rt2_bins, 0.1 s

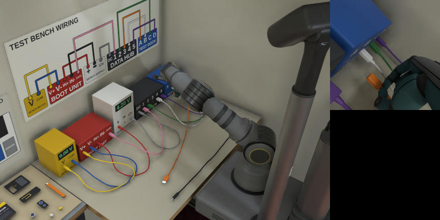R 530 -219 42, 4 -1 -100, 1 -100 1, 0, tips 15 35 90, 16 46 91, 6 38 53. Base. Camera -226 906 995, 47 -64 -61, -80 -61 2

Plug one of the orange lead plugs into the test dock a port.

0 131 128 128 128 128 129 255 128 128 128 128 128 128 128 128 128 128 128 128
